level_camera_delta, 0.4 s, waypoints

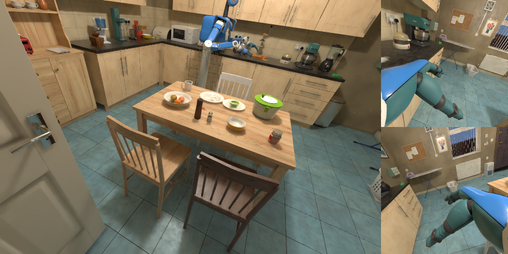R 754 353 2135, 66 56 50, 61 0 -79, 96, tips 15 -12 123, 21 106 124, 4 106 125. L 969 346 2526, 10 57 -81, -99 -1 -13, 96, tips 15 12 123, 22 -105 124, 4 -106 126. Base. Camera 525, 7 58 81, 99 -12 0

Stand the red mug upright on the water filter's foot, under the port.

R502501500500500500500 L502501500500500500500t500500500i500501500m500500500 B616505499
